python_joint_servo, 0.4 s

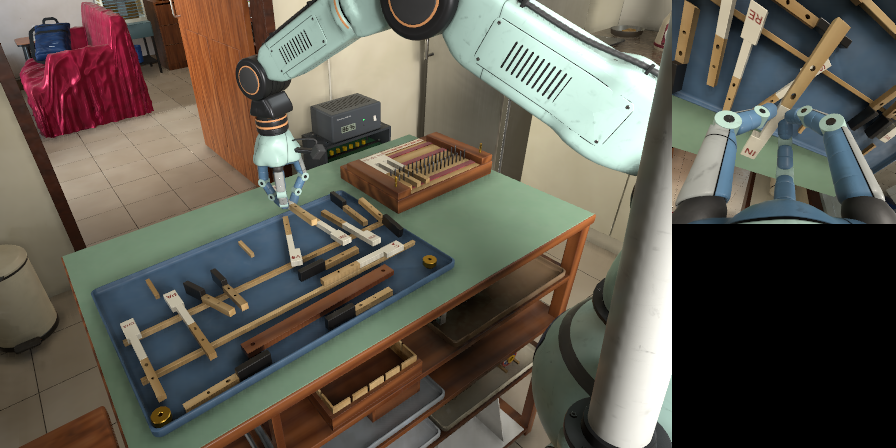R joints -17 51 64 -1 63 -72, 592 189 934, -6 -1 -100, 0 100 -1, 7, tips 0 -18 147, 7 6 144, -6 5 144. Torso joints 305. Base. Camera -159 560 1415, 70 -46 -55, -57 -82 -5
arm.servo_j([-0.300, 0.890, 1.118, -0.023, 1.095, -1.264])
arm.gripper.move(0.007)
arm.move_thumb(0.000, -0.018, 0.147)
arm.move_index(0.007, 0.006, 0.144)
arm.move_middle(-0.006, 0.005, 0.144)
torso.move(0.305)
base.move(0.000, 0.000, 0.000)

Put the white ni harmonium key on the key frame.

arm.servo_j([-0.134, 0.862, 1.169, -0.050, 1.055, -1.410])
arm.gripper.move(0.000)
arm.move_thumb(0.000, 0.000, 0.139)
arm.move_index(0.004, -0.006, 0.139)
arm.move_middle(-0.003, -0.008, 0.139)
